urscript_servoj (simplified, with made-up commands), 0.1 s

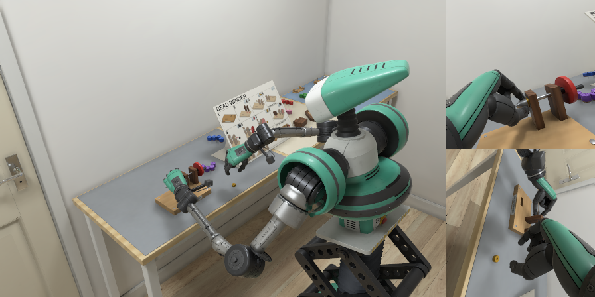R joints 73 21 -69 110 38 -74 4, 506 79 894, 41 -16 -90, 39 92 2, 20, tips 15 22 124, 15 71 125, 6 43 74, -10 40 67, -21 39 60. L joints 23 41 -12 95 84 -17 -21, 652 246 879, 61 -50 -62, -71 0 -70, 3, tips 15 -33 124, 16 -58 126, 7 -45 63, -10 -42 56, -22 -42 51. Torso joints 194. Base. Camera -470 1009 1773, 65 -58 -50, -69 -72 -6
right: servoj([1.2723, 0.3644, -1.2005, 1.9146, 0.6591, -1.2868, 0.0738])
right: rq_move(201)
right: set_thumb([0.015, 0.022, 0.124])
right: set_index([0.015, 0.071, 0.125])
right: set_middle([0.006, 0.043, 0.074])
right: set_ring([-0.010, 0.040, 0.067])
right: set_little([-0.021, 0.039, 0.060])
left: servoj([0.4015, 0.7090, -0.2019, 1.6642, 1.4716, -0.2918, -0.3628])
left: rq_move(246)
left: set_thumb([0.015, -0.033, 0.124])
left: set_index([0.016, -0.058, 0.126])
left: set_middle([0.007, -0.045, 0.063])
left: set_ring([-0.010, -0.042, 0.056])
left: set_little([-0.022, -0.042, 0.051])
set_torso([0.194])
set_base([0.000, 0.000, 0.0000])

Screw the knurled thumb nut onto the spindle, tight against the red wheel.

right: servoj([1.2596, 0.3710, -1.2064, 1.9081, 0.6497, -1.2681, 0.0708])
right: rq_move(200)
right: set_thumb([0.015, 0.021, 0.124])
right: set_middle([0.006, 0.043, 0.075])
right: set_little([-0.021, 0.039, 0.059])
left: servoj([0.4013, 0.7091, -0.2019, 1.6645, 1.4721, -0.2922, -0.3636])
left: rq_move(255)
left: set_thumb([0.017, -0.047, 0.120])
left: set_index([0.018, -0.043, 0.120])
left: set_ring([-0.010, -0.041, 0.057])
left: set_little([-0.021, -0.042, 0.051])
set_base([0.000, 0.000, -0.0001])
